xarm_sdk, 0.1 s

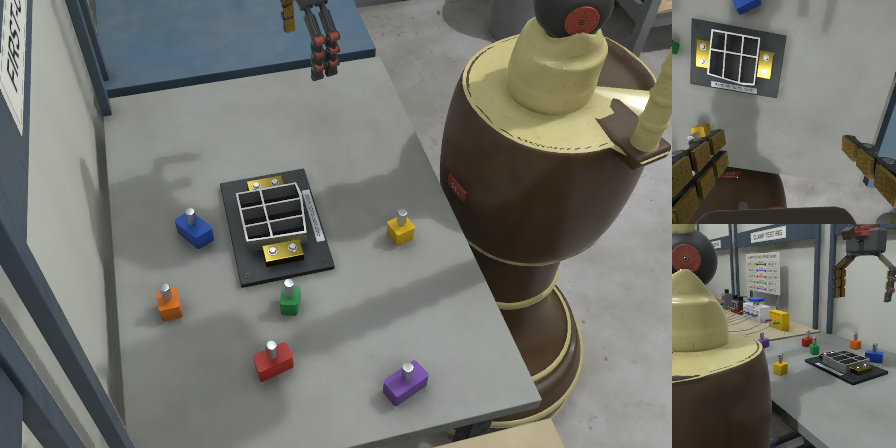R 433 -191 1090, 0 0 -100, 0 -100 0, 132. Camera 847 754 1866, -29 -57 -77, -90 44 0
arm.set_servo_cartesian([432.5, -191.0, 1090.1, 180.0, 0.2, 0.0])
arm.set_gripper_position(850)

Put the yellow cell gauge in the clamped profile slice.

arm.set_servo_cartesian([423.6, -157.7, 1072.6, 180.0, 0.3, 0.5])
arm.set_gripper_position(592)
